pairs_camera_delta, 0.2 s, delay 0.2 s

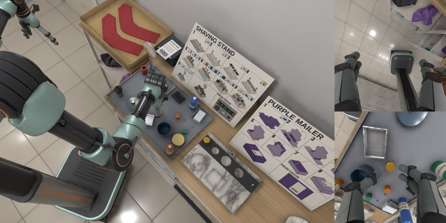R -41 -11 1063, 1 41 91, 2 -91 41, 37, tips 0 -28 146, 12 26 147, -12 27 147. L -597 -348 1088, 0 42 91, 95 29 -14, 126, tips 0 75 145, 12 -74 147, -12 -74 147. Base. Camera 1032, 0 -41 -91

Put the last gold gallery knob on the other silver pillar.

R: position x=-1 y=+11 z=+21 rotation rx=+0.0 ry=-0.5 rz=+0.2 grip=+1 thumb thumb_x=+0 thumb_y=+0 thumb_z=+0 index index_x=+0 index_y=+1 index_z=+0 middle middle_x=+0 middle_y=+0 middle_z=+0 | L: position x=+0 y=+0 z=+0 | base forward=+0 left=+0 turn_left=+0.0
